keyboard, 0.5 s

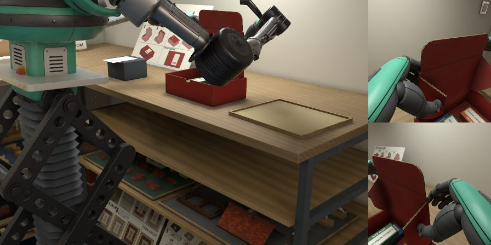R 184 206 1373, -49 68 54, 46 -33 83, 46, tips 16 15 124, 21 76 125, 4 77 125, -13 77 122, -27 79 109. L 50 207 1507, 52 69 -50, -84 32 -44, 43, tips 15 -18 124, 21 -76 125, 4 -77 126, -13 -77 122, -28 -79 109. Base. Camera 1205, 0 32 95, 100 1 0

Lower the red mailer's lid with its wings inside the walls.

R> a18 f2 s9 i3 e1 l4 x3 thumb 0 1 0 L> a11 f1 s2 i4 e2 l4 x1 thumb -1 1 0 index 1 0 0
